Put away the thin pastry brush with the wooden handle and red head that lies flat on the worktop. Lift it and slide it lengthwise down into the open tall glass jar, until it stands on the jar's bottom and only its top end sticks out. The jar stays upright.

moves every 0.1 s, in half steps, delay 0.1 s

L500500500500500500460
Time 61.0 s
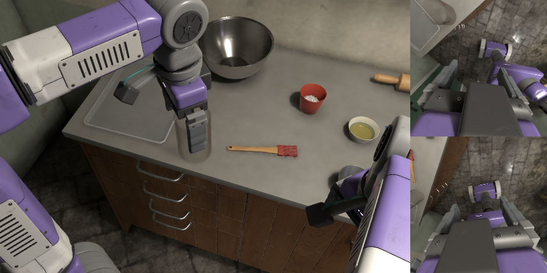C553 R553640304500600500542500409094e515585239 L489630353500600500542500409094e429579309

L504514510500492500460
L513536524500482500460
L523556542503468500500
L530570558504452501460
L534576565504440501473
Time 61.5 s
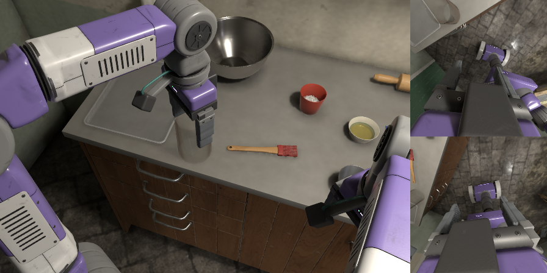C553 R553639304500600500542500409094e515585239 L493639360500600501558501419068e433579312

L537576568506432500500
L535572569506426500500
L535570569506422500500
L535570569507420499500
L535568566507418499500
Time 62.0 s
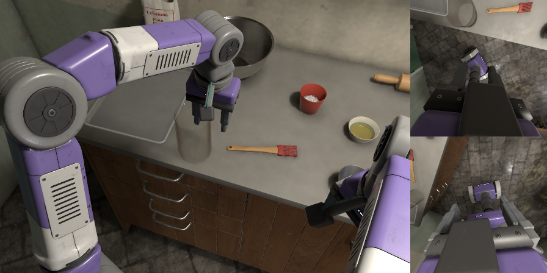C553 R553640304500600500542500409094e515585239 L503662381496600504598505482049e451584330

L534568565506418500500
L533568564506420500500
L533570561507420501500
L530572558507418501500
L528578554507420499500
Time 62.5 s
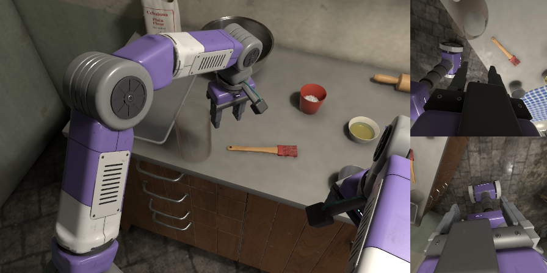C553 R553640304500600500542500409094e515585239 L511681398491600504582505557049e469597344

L527584552507420499500
L524592547506424500500
L521596541506430500500
L514600534506438500500
L510602524506448500500
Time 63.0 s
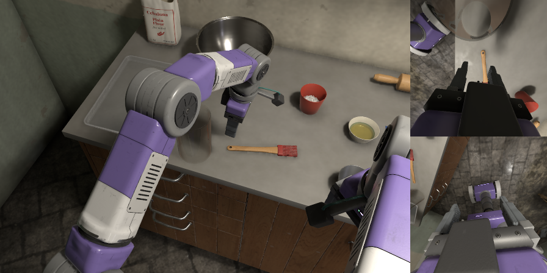C553 R553640304500600500542500409094e515585239 L517707410488599502527502596049e484617354

L506592514503462500500
L501572507503480500500
L499544504503492500500
L500518500
hold
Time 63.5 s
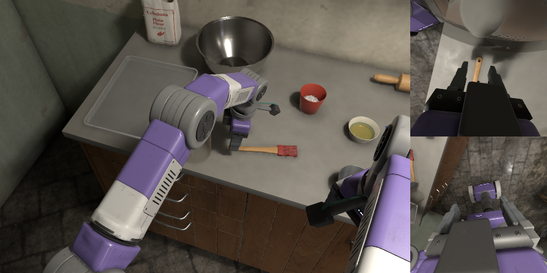C553 R553640304500600500542500409094e515585239 L517724412487599501508500600049e489628357

hold
L501502501
L500516503
L499532501
L499536501
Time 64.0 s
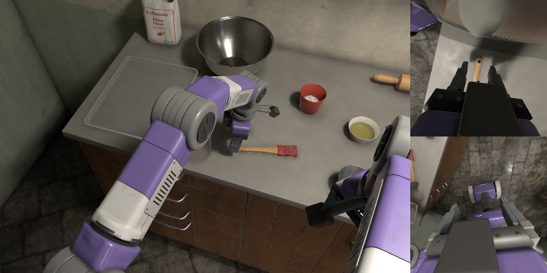C553 R553640304500600500542500409094e515585239 L517728412488599501508500600049e489631358

L497530500e499520510
L497520500
L500514500
hold
L500502500
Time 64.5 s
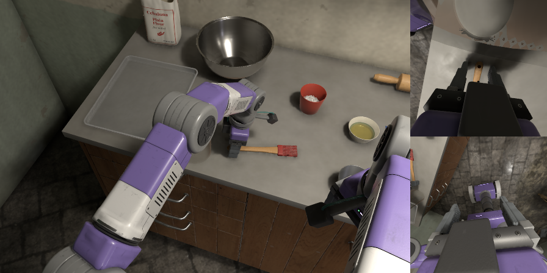C553 R553640304500600500542500409094e515585239 L517733412487599501508500600049e489634359

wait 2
L500500500500500500460
L500500500500500500460
L500500500500500500460
hold
L500500500500500500464
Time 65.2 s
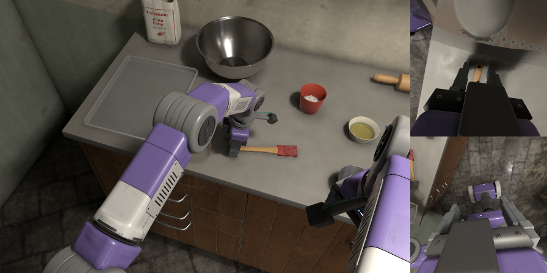C553 R553640304500600500542500409094e515585239 L517733412488599501508500600029e489634359

hold
hold
hold
L500498500
L500488500
L500474500
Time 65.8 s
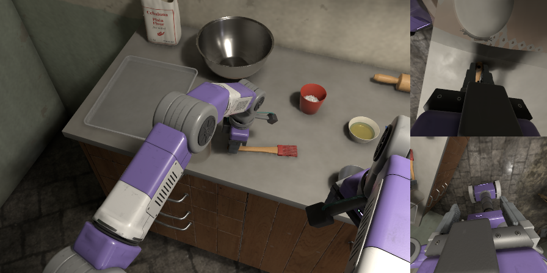C553 R553640304500600500542500409094e515585239 L517732412487599501508500600017e489633359

L500452500
L499432499499500501500
L497412500500502506500
L493398501501502510500
L490390501504502513500
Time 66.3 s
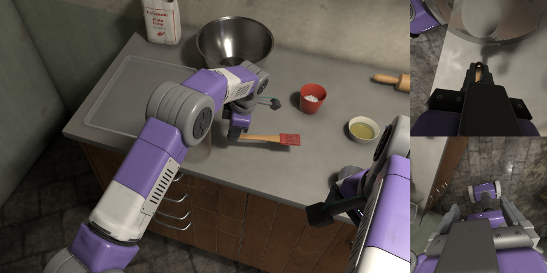C553 R553640304500600500542500409094e515585239 L516712413484599502509500600017e487622355

L487390501504502516500
L484390501504502521500
L480392503504504524500
L476392504507504527500
L470390504508504531500
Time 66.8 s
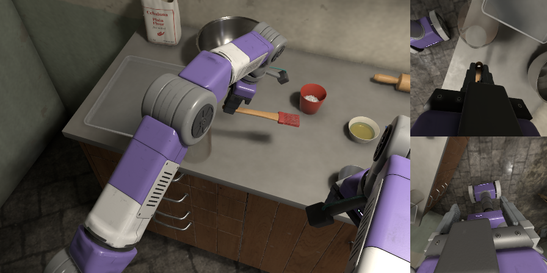C553 R553640304500600500542500409094e515585239 L511681413465593508513497599017e489613349

L466390503508506537500
L460394503509508542500
L456406504510508547500
L455418506511508548500
L453430507511508548500e511496486
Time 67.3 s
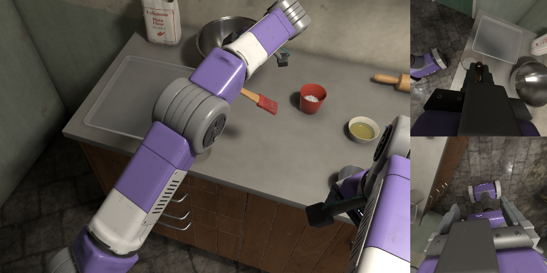C553 R553640304500600500542500409094e515585239 L500653414432571519521495598017e494612344

L452442506511508548500e507488484
L452454506511508548500e506484480
L452462506511508548500
L451474504511508548500
L451484504511508545500
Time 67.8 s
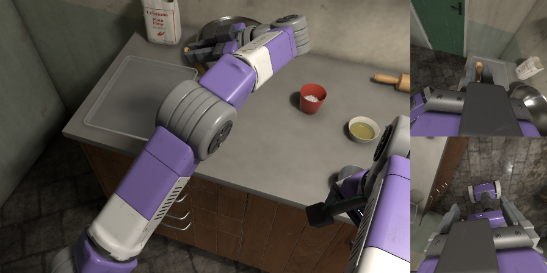C553 R553640304500600500542500409094e515585239 L486641415410531530531497595017e495608339

L459496504510508538500
L467504501506506528500
L482504501503502514500
L494502500501500504500
hold
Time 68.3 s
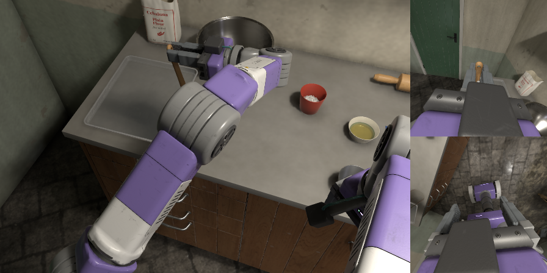C553 R553640304500600500542500409094e515585239 L479640416407509535535500594017e496607337

hold
L500522500
L500548500
L501568501
L500580500
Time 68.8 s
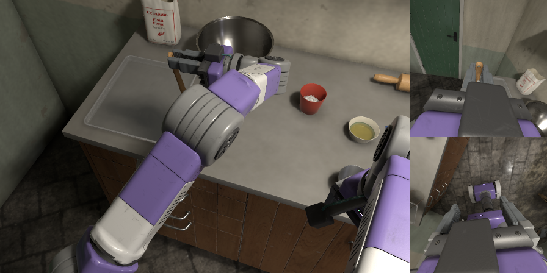C553 R553640304500600500542500409094e515585239 L479648416407509535535500594017e498609337

L500586500
L500588500
L500586500
L500584500
L500572500
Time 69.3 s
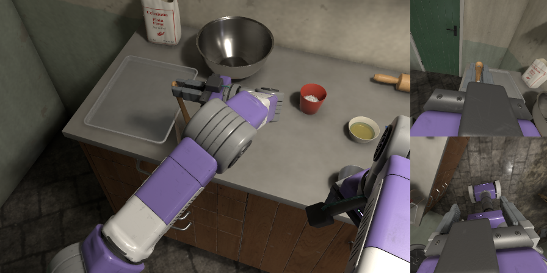C553 R553640304500600500542500409094e515585239 L479674416407508535535500594017e505624342

L500558500
L500542500e501526513
L500530500
L500520500
L500514500
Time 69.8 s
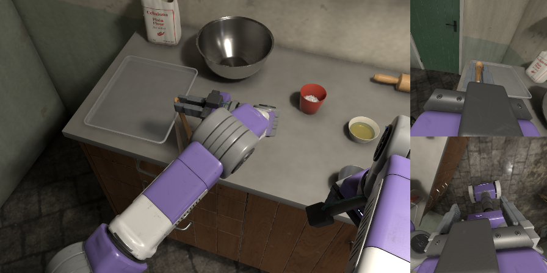C553 R553640304500600500542500409094e515585239 L479685416407509535535500594017e506631345

L500506500
hold
hold
L500502500500500500522
hold
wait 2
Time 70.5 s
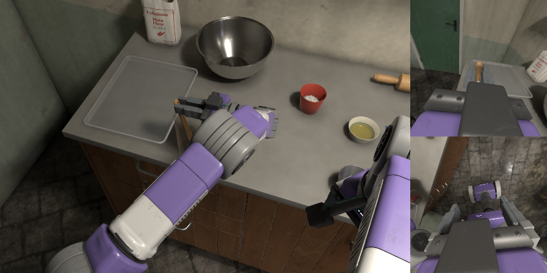C553 R553640303500600500542500409094e515585239 L479686416407509535535500594017e506632345

hold
L500500500
L501498499
L511492494
L527484490
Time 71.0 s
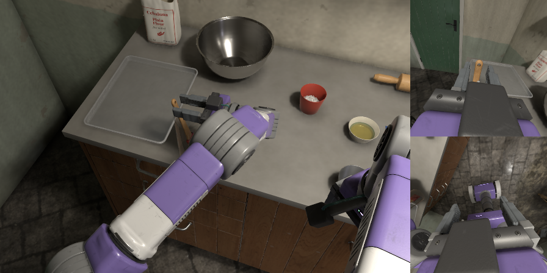C553 R553640304500600500542500409094e515585239 L479686415407509535535500594039e506632345

L544472484
L555462479
L559456475
L558456476
L549460482
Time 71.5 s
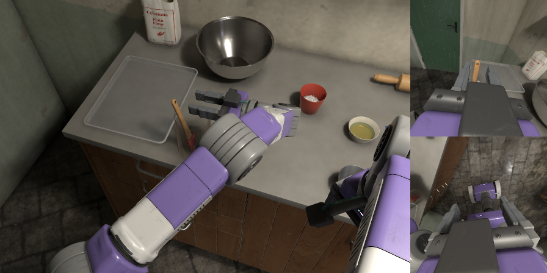C553 R553640304500600500542500409094e515585239 L493676410407509535535500594039e510630339

L540466486
L521480493
L506492497
hold
hold
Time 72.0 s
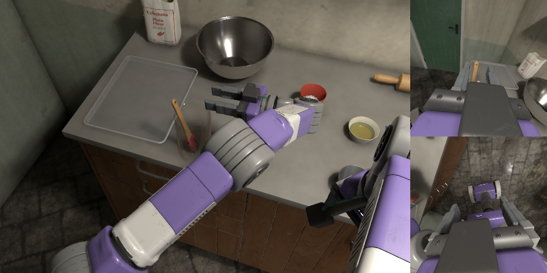C553 R553640304500600500542500409094e515585239 L500670408407509535535500594039e511630338

hold
hold
hold
hold
hold
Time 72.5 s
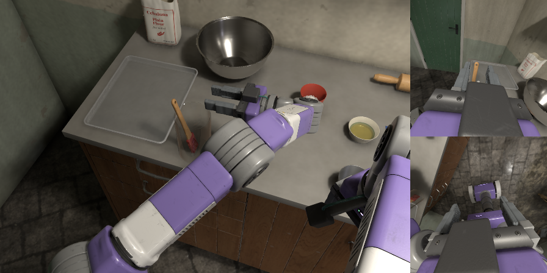C553 R553640304500600500542500409094e515585239 L500670408407509535535500594039e511630337

hold
hold
hold
hold
hold
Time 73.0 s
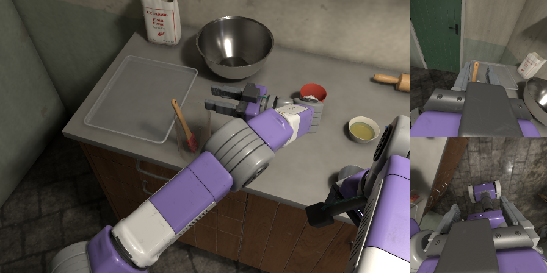C553 R553640304500600500542500409094e515585239 L500670408407509535535500594039e511630337

done
